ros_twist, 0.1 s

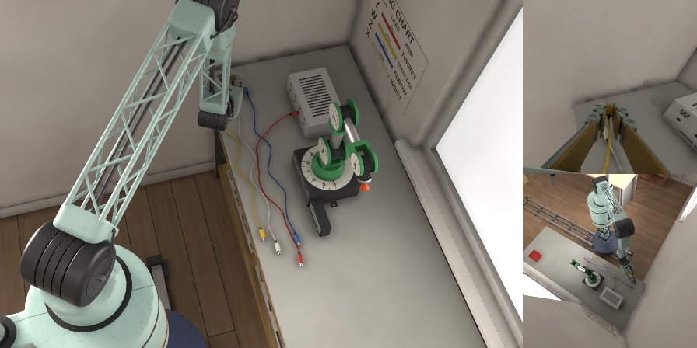R 767 -540 91, 74 -37 -56, -46 -89 -2, 13. Base. Camera -437 -209 1718, 44 -17 -88, -28 -96 5

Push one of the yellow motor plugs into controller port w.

twist: {linear: {x: -0.039, y: -0.074, z: 0.001}, angular: {x: 0.00, y: -0.01, z: -0.70}}
gripper: {position: 0.000}
cmd_vel: {linear: {x: 0.000, y: 0.000}, angular: {z: 0.00}}
